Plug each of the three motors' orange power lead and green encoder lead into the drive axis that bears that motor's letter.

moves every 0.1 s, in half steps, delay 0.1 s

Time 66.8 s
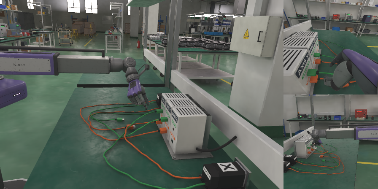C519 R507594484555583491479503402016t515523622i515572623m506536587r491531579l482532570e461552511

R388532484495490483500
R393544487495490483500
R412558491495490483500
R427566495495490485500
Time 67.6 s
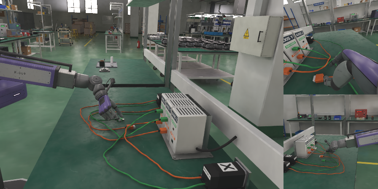C519 R478611481571570494491500400016t515523622i515572623m506536587r491532578l482532570e419572505

R502510493
R502506493
hold
hold
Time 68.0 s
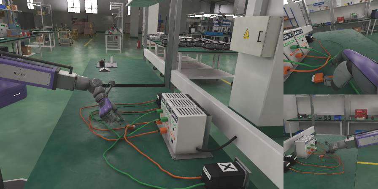C519 R479613480571571494491500400016t515523622i515572623m506536587r491532578l482532570e419574505

hold
R507504504500502500500
R517512507500504500500
R527522513500508500500
R531528513500510500500
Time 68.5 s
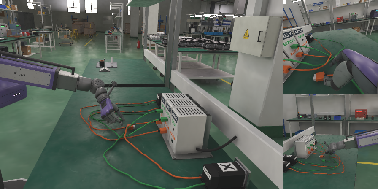C519 R482616481570571492488500401016t515523622i515572623m506536587r491532578l482532570e423576507

R526532509
R516530504
R506520500
R502510499500500500500
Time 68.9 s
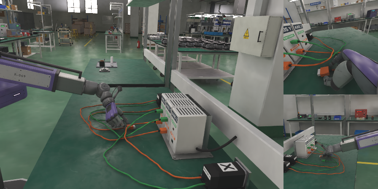C519 R486622483570571490485500401016t515523622i515572623m506536587r491532578l482532570e429582509

hold
hold
Rt500501500i500501500
Rt500505500i500498500
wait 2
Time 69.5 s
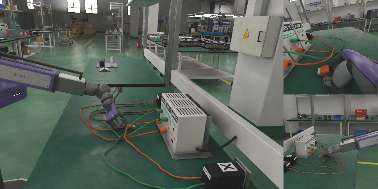C519 R486622483570571489485500401014t516525622i515572623m506536587r491532578l482532570e429582509

Rt499503500i499498500
Rt499503500
Rt500503500i500498500
Rt499503500i500497500
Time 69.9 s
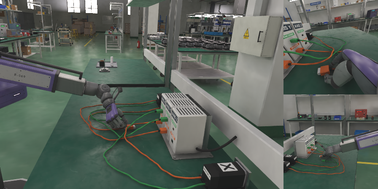C519 R486622483570571489485500401009t515529622i515570623m506536587r491532578l482532570e429582509

Rt499503500i500497500
Rt499503500i500497500
Rt500504500i501495499
Rt500504500i501495499
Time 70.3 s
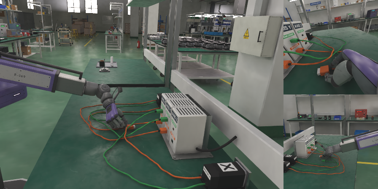C519 R486622483570571489485500401005t515532622i515567623m506536587r491532578l482532570e429582509

Rt500499500
Rt500503499i500498500
Rt500508497i500494499m500499496r500499496l501500497
Rt500508497i501495499m500498496l502499496
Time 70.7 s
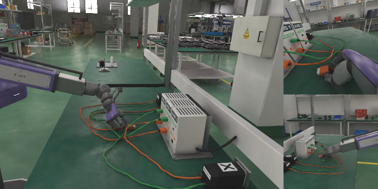C519 R486622482570571489485500401003t516533622i515565623m506536586r491531578l482532570e429582509

Rt500504499i501497500m500498496r500499496
Ri500497500m500498496r500499496l501499496
Rm500499496r500499496
Rt500505499i500496499r500499496
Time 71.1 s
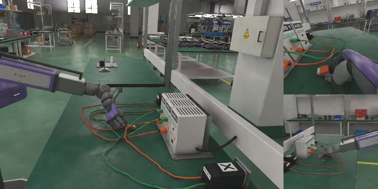C519 R486622482570571489485500401001t516533622i515565623m506534580r491530573l483531564e429582509

Ri501495500m500500497r500500496
hold
hold
hold
R498476501499506498500
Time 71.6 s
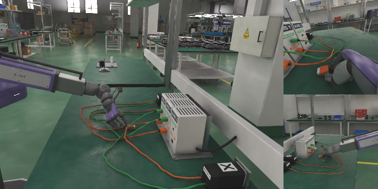C519 R486622482570571489485500401001t516533622i516565623m506534578r492530571l483531563e429582509

R498450501499514498500
R501418496501526496500
R507402488501534496500
R518410463501538496500t500507498i500494499l501500500
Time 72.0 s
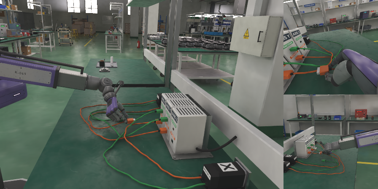C519 R486611482569569481473501404001t516533622i516565623m506534578r492530571l483531563e431575512

R531434436500538494500t500508498i500493499m501500499r500500497l501500499
R542462412500538494500t500509497i501492498m501499497r500499496l501500498
R546478398500536494500t500510497i501491498m500499496r500499496l501500497
R548490391499526496500t501511496i502490498m500499496r500499496l501500497
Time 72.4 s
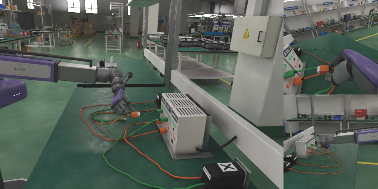C519 R494599466564567462447503415000t515534622i515564622m507533575r492529568l483531560e450564505

R548494391499514498500t501512496i502489498m500500496r500500496
R548498391499506498500r500500496l500500498
R546504398500500500500m500500497
R543516422499488502500
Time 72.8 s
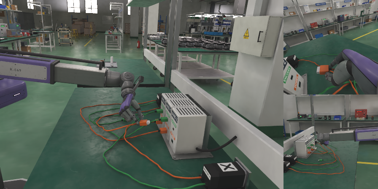C519 R503599447561567458441503419000t515534622i516564622m507533571r492529565l483531557e460564492

R539530448499474504500
R532542475500466506500
R530546489500462508500
R529542499500462506500
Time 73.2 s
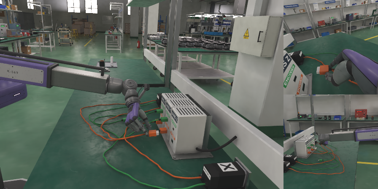C519 R512607438565570470458501409000t515534622i516563622m507533570r492529564l483531557e463570479

R528536502502466506500
R526526504501478504500
R526516504501488502500
R526510504t501511497i501491498r500500498
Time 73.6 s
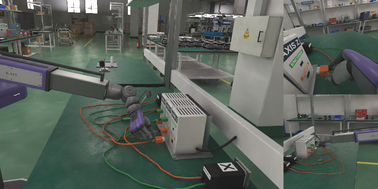C519 R518613439567572481473500404000t515534622i516563622m507533570r492529564l483531557e464575476

R526506504t500507498i500494499m500500501r500500499l501500501
R518502503i500495499m500500504r499501501l501500503
Rm500500505r499501503l501500505
Rm500501505r499501503
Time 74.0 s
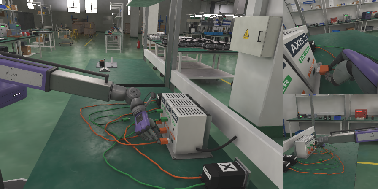C519 R522614439567572482474500403000t515534622i516564622m507533573r492529566l483531559e468576476

Rm500501504r500500502l501501504
hold
hold
R502496499509496501500
R506496498517494501500
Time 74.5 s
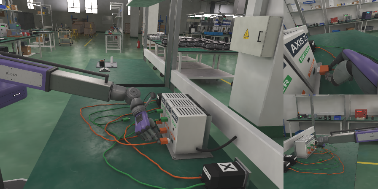C519 R522614439567572482474500403000t515534622i516564622m507534577r492529569l483531561e468576476

R508496498515496500500
R508498498
R508498500
R508498500501502502500
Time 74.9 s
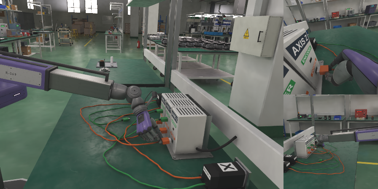C519 R524614440567573490476508403000t515534622i516564622m507534577r492529569l483531562e469573474

R508496500499506502500
R508494500499508504500
R509494501500506506500
R511494503500502506500t502508498i501493499
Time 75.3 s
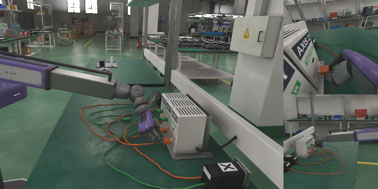C519 R525614440565575487472507404000t514534622i515565623m507534577r492529569l483531562e472573474

R511496503499500504500t502508498i501491499m500500499r500500498
R511496503t503509497i502490498m500499498r500500497l501500499
Rt503509497i502488498m500499496r500500496l501500498
R511498501500498500500t503509497i502486497m500499496l500500497
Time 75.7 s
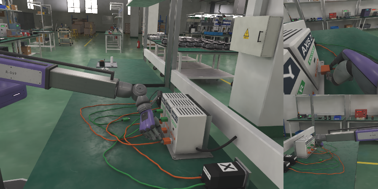C519 R526613440562577486471506405000t513538621i515568623m507533575r492530568l483531560e475572475

Rm500499496r500500496
Ri502484497m500500497r500500496
Rt504507498m500500497l501500499
R504500501501496498500
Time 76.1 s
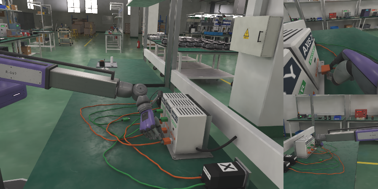C519 R526614440562577486471506405000t512538621i515568623m507533571r492529564l483531557e476572475

R498500499500494494500t504508497
R491502497500492492500
R486502496500492492500
R484502496500494494500
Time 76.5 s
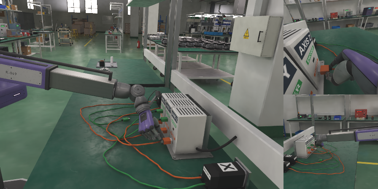C519 R525614440565575488474507404000t514535622i515564623m507533570r493529564l483531557e473572475

R482498497501496496500t501508497i501492498r499500499
R486498496t501506498i501495499m500500503r499500500l501500502
Rm500500505r499500502l501500504
R496498499m500501505r499500503l501500505
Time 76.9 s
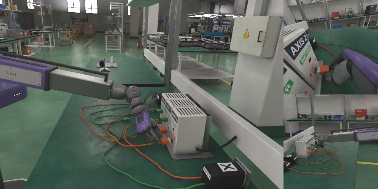C519 R523614440567574490477508403000t514535622i515565623m507533571r492529565l483531557e468573473

Rm500501504r500500503
hold
hold
R501498498498502501500m500500502r499500500l500500502
R503500497
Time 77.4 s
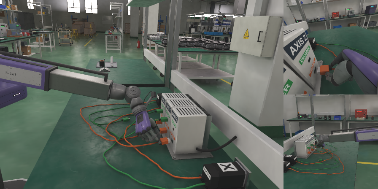C519 R523614440567574489476507403000t514535622i516565623m507533577r492529569l483531561e468574474

R506500498498502499500
R506500500
R508498500
R508496500500502500500
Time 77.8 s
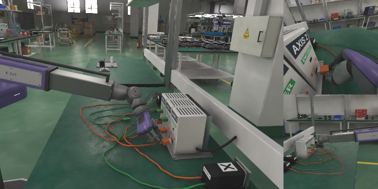C519 R524615440567573488475506403000t515535622i516565623m507533578r491529570l482530562e470574474

R508494500499506504500
R509494501500510506500
R509494503500510508500
R510494505500506508500t502507498i501492499m500500499
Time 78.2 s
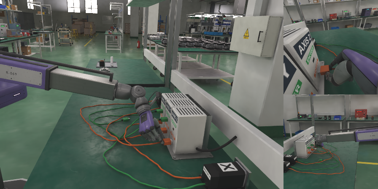C519 R526614440563576484470505405000t513536622i515566623m507533578r491529570l482530562e475573476

R510494505500502508500t502507498i501490498m500500498r500500498l501501500
R509496503499500504500t503508498i502488498m500500497r500500497l501501499
Rt503508498i502487498m500499496r500500496l501500498
Rt503509497i502485497m500499496r500500496l501500497
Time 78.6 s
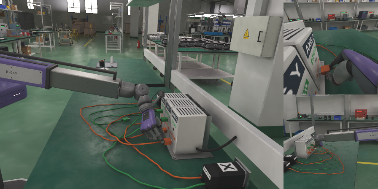C519 R527614440560578483468503405000t513538621i515568623m507533576r492529569l482531561e478572476

R505500503m500499496r500500496
Rm500500497r500500496l501500498
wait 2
R510498505500496500500
R516498510500492500500
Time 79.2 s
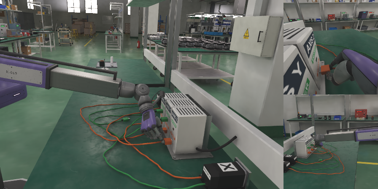C519 R527614440560578482468503405000t513538621i515567623m507533571r492529564l483531557e478572477

R521498513
R522500512
R523502514501496498500m500500499l501500500
R523502514
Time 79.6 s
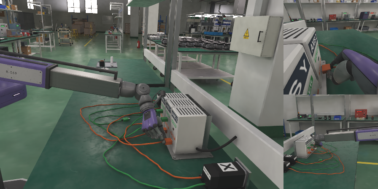C519 R528613441560579483470503405000t513542620i514573623m507533571r492529564l483531557e479572477

R522502512
R520502511
hold
R517502509
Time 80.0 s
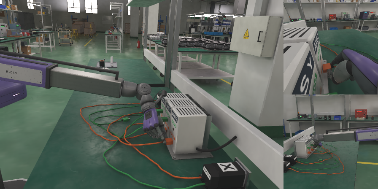C519 R529613442560578483470503405000t514544619i514576623m507533570r492529564l483531557e480572478

R511502507
R505500503
R501500496
R497502490
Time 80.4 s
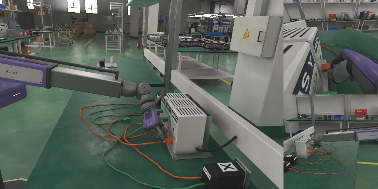C519 R529613442560578484470503405000t515544619i514575623m507533570r492529564l483531557e479572478

R493500490
R491500490
R491500492
R492500494
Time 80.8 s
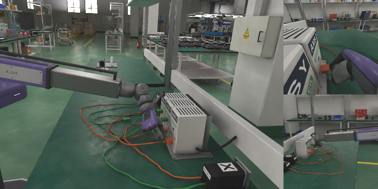C519 R528614441561578485472503404000t516538621i515568623m507533570r492529564l483531557e477572476

R493498496
hold
hold
hold
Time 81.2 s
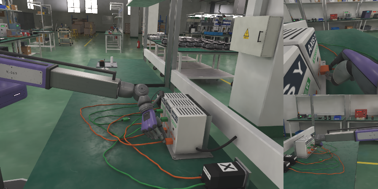C519 R527614440561578485472504404000t516536622i515565623m507533570r492529564l483531557e477572476

Rt500506498i501490498m499500503r500500502l500500502
Rt499498499i500497499m499499508r499501506l500500506
Rt499493500i500501500m499502510r499502512l500501511
Rt499493500i499502500m500502508l500501507
Rt500494500i500503500r500501507l500501504
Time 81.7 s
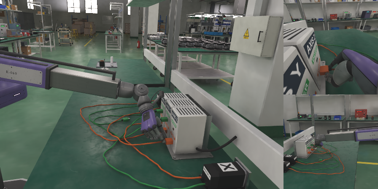C519 R527614440561578485472503404005t515530622i515566623m506534580r491531575l482531566e476572475

R496496499t500496500i500504500m500501503r500501503l500501502
R491478499t500496500i500505500m500501503l500501505
R485454498i500503500m500501503
R475424501m500501503
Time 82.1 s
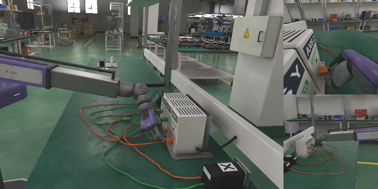C519 R526610440561578485472503404013t515525622i515571623m507535583r491532578l482532570e475569476

R463408509m500501503
R447420533499494498500
R433448556499488496500
R425478575497486497500
